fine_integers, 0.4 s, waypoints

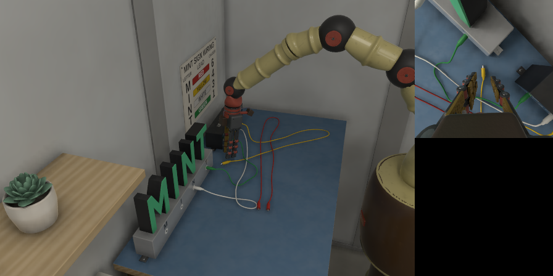R 711 -210 62, 9 5 -99, 54 -84 0, 36. Base. Camera 571 1056 909, 15 -84 -52, -99 -15 -4
71126,-20956,6234,-29835,-8832,-1612,3558,0,0,0

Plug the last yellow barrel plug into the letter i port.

71126,-20956,5834,-29934,-8601,-1562,3558,-18,6,-3
